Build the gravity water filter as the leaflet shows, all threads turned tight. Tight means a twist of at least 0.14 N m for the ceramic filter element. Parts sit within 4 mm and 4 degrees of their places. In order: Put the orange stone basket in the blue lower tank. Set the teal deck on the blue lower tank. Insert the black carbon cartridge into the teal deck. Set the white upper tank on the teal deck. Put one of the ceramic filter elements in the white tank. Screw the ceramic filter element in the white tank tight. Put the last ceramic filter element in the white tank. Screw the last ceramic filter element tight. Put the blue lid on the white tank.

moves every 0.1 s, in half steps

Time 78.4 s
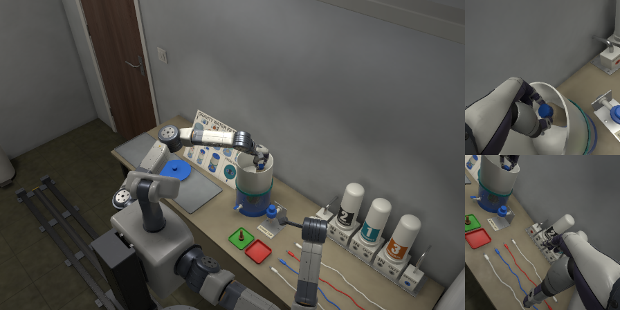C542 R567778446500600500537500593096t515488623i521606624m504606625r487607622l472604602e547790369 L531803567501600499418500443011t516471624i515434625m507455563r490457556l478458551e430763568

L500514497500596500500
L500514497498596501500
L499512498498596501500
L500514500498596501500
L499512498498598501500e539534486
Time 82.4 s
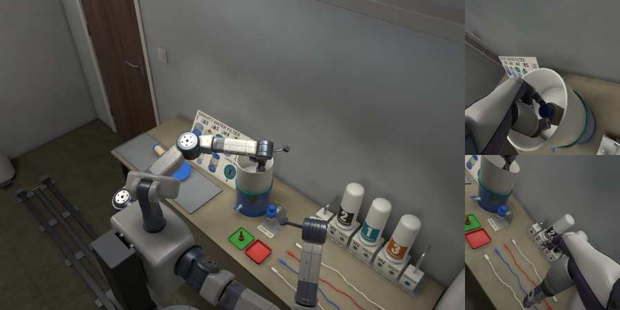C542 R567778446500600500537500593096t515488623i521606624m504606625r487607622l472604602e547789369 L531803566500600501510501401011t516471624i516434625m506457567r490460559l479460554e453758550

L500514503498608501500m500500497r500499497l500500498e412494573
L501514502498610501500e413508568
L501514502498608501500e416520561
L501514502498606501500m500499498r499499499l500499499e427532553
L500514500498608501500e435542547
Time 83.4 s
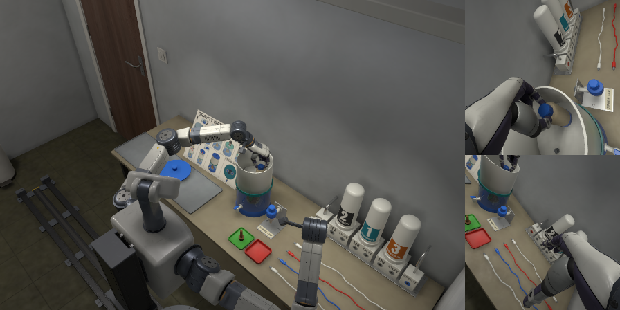C542 R567778446500600500537500593096t515488623i521606624m504606625r487607622l472604602e547790369 L531803567500600501401500513011t515470624i515433625m506455562r490458556l478458551e427770571

L502512499498602501500
L500510500498602501500t501489497i501513497
L502508499498590501500t501496499i501505499
L500506497498568501500t500501500i500499500
L499506498498540501500t500503500i501497500
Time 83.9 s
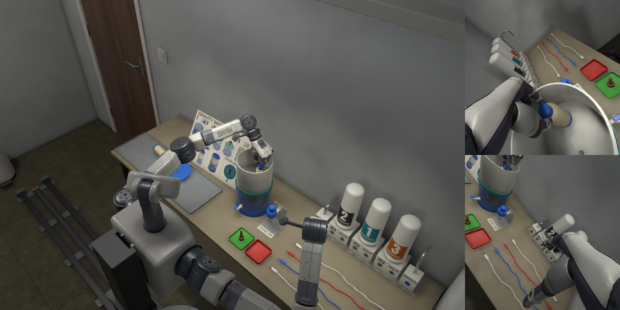C542 R567779446500600500537500593096t515488623i521606624m504606625r487607622l472604602e547790369 L532804567500600500434500575013t515472624i515432625m506455562r490458556l478458551e443775563

L499504498i500497500
L500494500500486500500e481492511
L500484500500460500500
L498478501501430502500i500501500
L498482501500408500500t500501500i500501500m500501502r500501502l500501501
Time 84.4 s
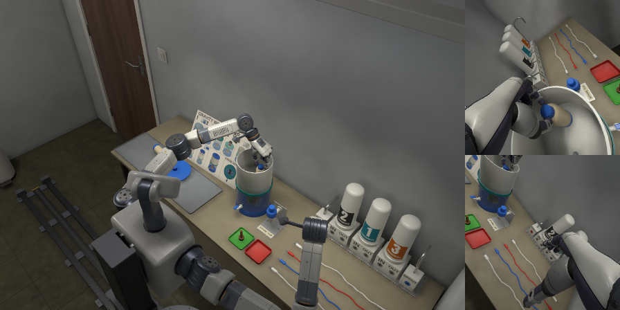C542 R567779446500600500537500593096t515488623i521606624m504606625r487607622l472604602e547790369 L531801567499600500415499552016t515474624i515431625m506455562r490458556l478458551e438773566

L499488498502400499500t500502500i500500501m500501507r500501504l500502504e429466532
L499496498499398498500i500499500m500501508l501503504
L500498497499398498500m500501507r500501506l501501505
L502500499499398498500t500501501m500500505
L502500499500398500500m500501503r500501505l500500503e515444479
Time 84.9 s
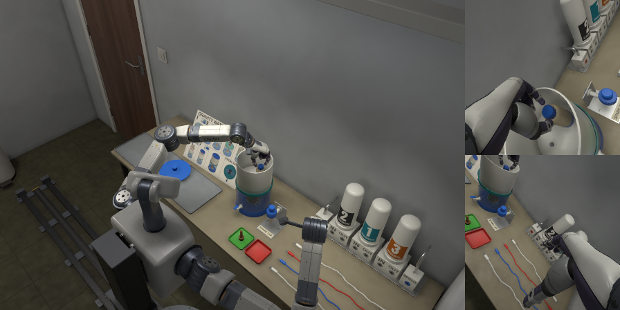C542 R567779446500600500537500593096t515488623i521606624m504606625r487607622l472604602e547790369 L531800567500600500406500467018t515476624i515430625m506457572r490459563l479460557e426763570

L502500499500396500500t500501500m500500502r500500502l500501502
L502498499500392500500m500500502r500500502l500500502
L502500499500392500500e567464449
L502502499500392500500r500500501
L502504499500392500500l501500501
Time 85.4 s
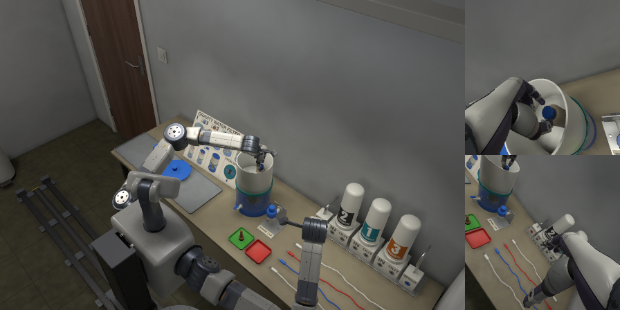C542 R567779446500600500537500593096t515488623i521606624m504606625r487607622l472604602e547790369 L531800567501600500470501405018t515477624i515430625m506457574r490460566l478461559e439753560

L500508500498392501500
L499514498498394501500t501498500i500501500e591516427
L500514497500408503500t501496500i500504500e581532431
L500512497500428503500t500496500e565538443
L499510498498456501500t500496500i500504500e538530467
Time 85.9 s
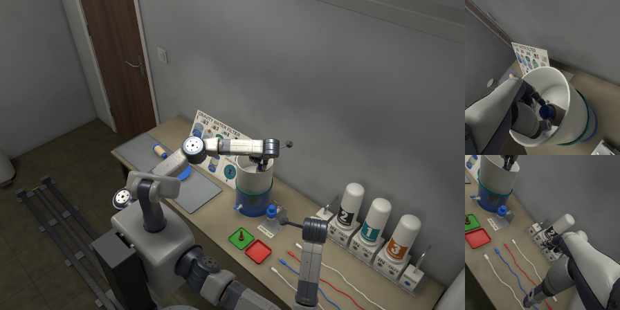C542 R568779446500600500537500593096t515488623i521606624m504606625r487607622l472604602e547790369 L531803567500600500545500411014t515474624i515433625m506457574r490460566l479461560e459759544

Lt500497500i500504500
Lt500501500i500501500
Lt501494499i501506499m500500499r500500499l500500499
Lt501487497i501511497m500500497r500500497l500500497
Lt501483496i502514496
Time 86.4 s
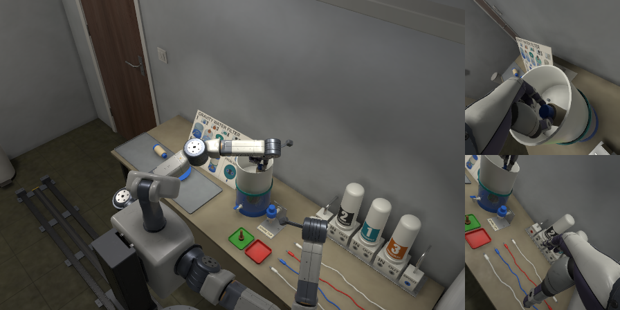C542 R567779446500600500537500593096t515488623i521606624m504606625r487607622l472604602e546789369 L531803567500600500548500412012t515473624i516435625m506457572r490460564l479461558e460760543

Lt501485496m500500497r500500497
L500504500500514500500t501484496i502515496m500500497r500500497l501499498
L500510500500534500500m500500497l501499498
L500512503500564500500m500500497r500500497l501499498
L500514503500588500500m500500497r500500497l500500498
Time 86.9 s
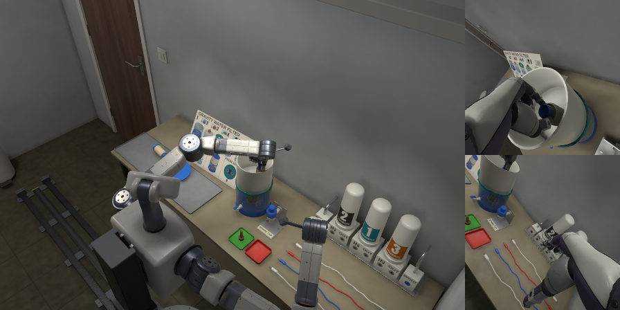C542 R567778446500600500537500593096t515488623i521606624m504606625r487607622l472604602e546789369 L531803567500600501519501402011t516472624i515435625m506457568r490460560l479460555e455759548

L501516502498604501500e415492574
L501516502498606501500m500500497r500499497l500500498e413498568
L501514502498606501500e417510562
L500514500498608501500e419524559
L500516500498608501500i502515495m500499498r499499499l500499499e430534550
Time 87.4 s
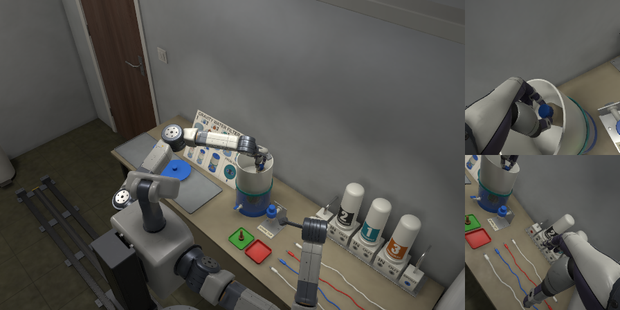C542 R567778446500600500537500593096t515488623i521606624m504606625r487607622l472604602e546789369 L531803567500600501434500425011t516471624i515434625m506457564r490459557l479460552e435758564

L500516500498608501500e442544542
L500514500498604501500e459550532
L500514500497602500500t500486496m500499499r500499499l500499499e475550523
L500514500499598498500
L500514500500598500500
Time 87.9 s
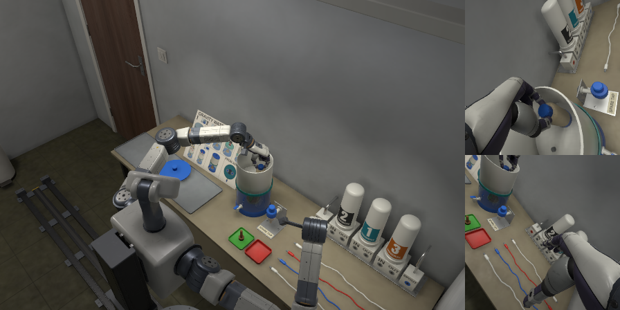C542 R567778446500600500537500593096t515488623i521606624m504606625r487607622l472604602e546789369 L531804567501600501400501503011t515471624i515434625m506455562r490458556l478458551e426769571

L502514499498600501500
L503512500498604501500
L502510499498598501500t501492498i502510498
L500508497500580500500t500498500i500502500
L500506497498558501500t500501500i500498500
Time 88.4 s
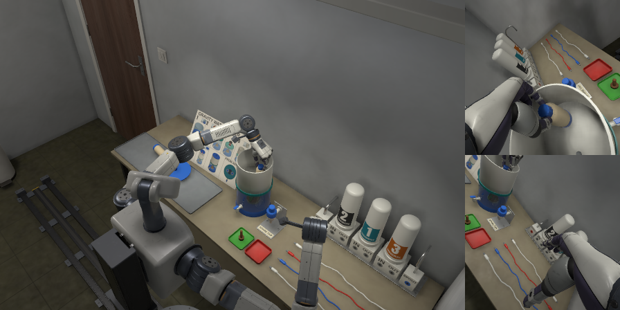C542 R567779446500600500537500593096t515488623i521606624m504606625r487607622l472604602e546789369 L531804567500600500431500572013t515472624i515433625m506455562r490458556l478458551e441775565

L499506498498530501500t500503500i500496500
L500500500500502500500i500497500
L500490500500474500500e472492520
L500482503500450500500i500501500e445486533
L498478501500422500500i500501500
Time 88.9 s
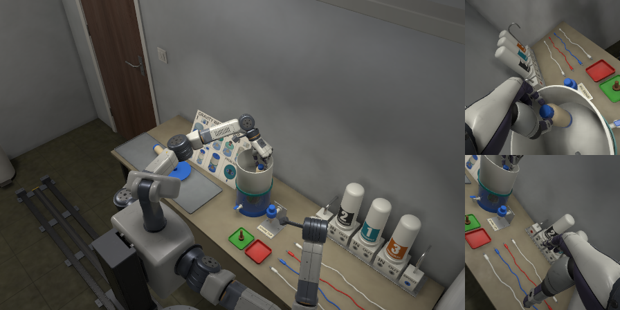C542 R568779446500600500537500593096t515488623i521606624m504606625r487607622l472604602e547790369 L532802567500600500420500560016t515474624i515431625m506455562r490458556l478458551e440774565

L500484500500404500500t500501500m500501502r500501502l500501501
L499492498500398500500i500499500m500501506r500501504l501502503
L500498497500400500500t500502500l501503504
L502500499499398498500m500500506r500501506l501502505e474446499
L502500499499398498500m500499504
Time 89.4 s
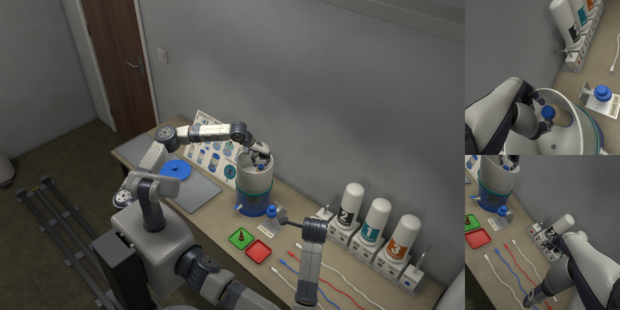C542 R567779446500600500537500593096t515488623i521606624m504606625r487607622l472604602e547789369 L531800567500600500403500477018t515476624i515430625m506456569r490459562l479461556e426765571

L500498500500396500500m500499504r500501505
L502500499500396500500m500500502r500500502l500500502
L502500499500394500500m500500502r500500502e556460457
L502502499500394500500m500500502l500500502
L502502499501394502500r500500501
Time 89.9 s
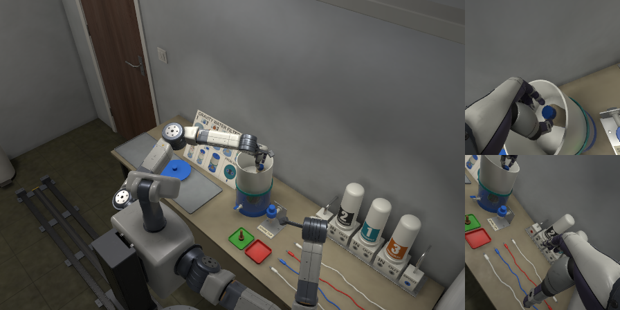C542 R567779446500600500537500593096t515488623i521606624m504606625r487607622l472604602e547790369 L531800567501600500458500409018t515476624i515430625m507456573r490460565l478461559e436754562

L500506500501392502500m500500501e588494434
L500510500498392501500m500501501
L502512499498396501500t500496500i500505500
L500514497498416501500
L499512496500440503500t500501500e552534453
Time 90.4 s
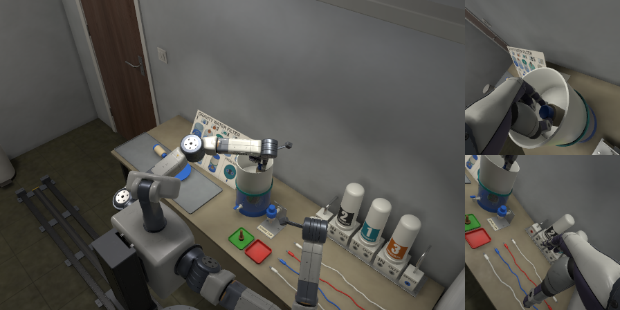C542 R568779446500600500537500593096t515488623i521606624m504606625r487607622l472604602e547790369 L532803567501600500539500408014t514474624i515433625m507457574r490460566l478461559e457757546

L497506500501468502500i500505500e531524475
Lt501498500i501503500
Lt501491499i501509498m500500498r500500498l501500499
Lt502484497i502513496m500500497r500500497l501500497
Lt501484496i502514495m500500497
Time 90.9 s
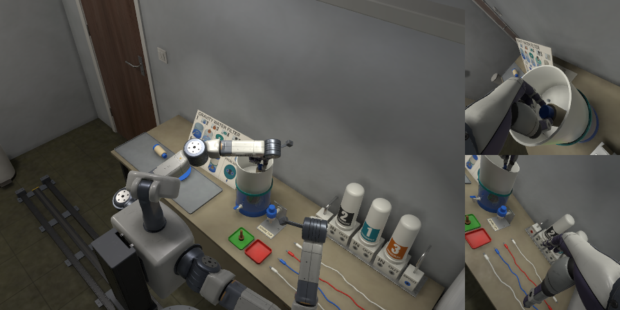C542 R567779446500600500537500593096t515488623i521606624m504606625r487607622l472604602e547789369 L531803567500600501547501412012t515473624i515436625m507457572r490460564l479461557e460760543

Lt501484496i502516495m500500497r500500497
L500502500499504498500m500500497r500500497l501499498
L500506500499522498500m500500497l501499498
L500510500500546500500m500500497r500500497l500499498
L500514500500574500500
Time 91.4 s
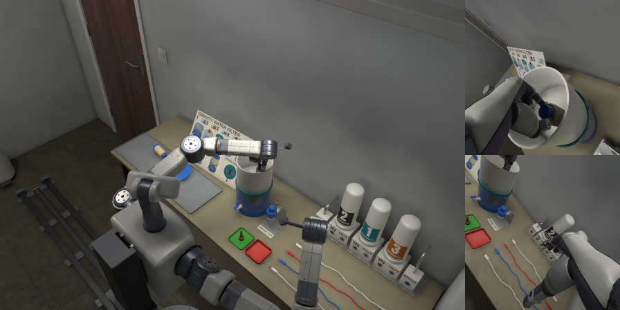C542 R567778446500600500537500593096t515488623i521606624m504606625r487607622l472604602e546789369 L531803567500600501528501404011t515473624i515436625m507456568r490460560l479460554e457759547

L503516500498594501500m500500497r500499497l500500498e423486568
L502514499498604501500
L502514499498606501500i503515495m500500497r500499498l500499498
L502514499498608501500
L502514499498608501500m500499498r499499499e425528554
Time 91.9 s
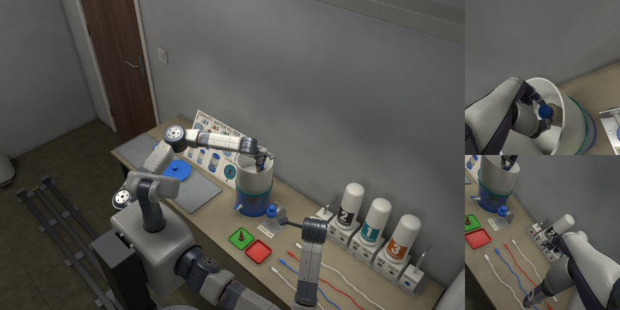C542 R567778446500600500537500593096t515488623i521606624m504606625r487607622l472604602e547790369 L531804567500600500443501418011t515472624i516435625m507456564r490459557l478459552e437759563

L500514497498608501500e434532545
L500514497498606501500e447540536
L499514498498604501500r500499499l500499499e465546527
L500514500500602500500
L500514500500602500500
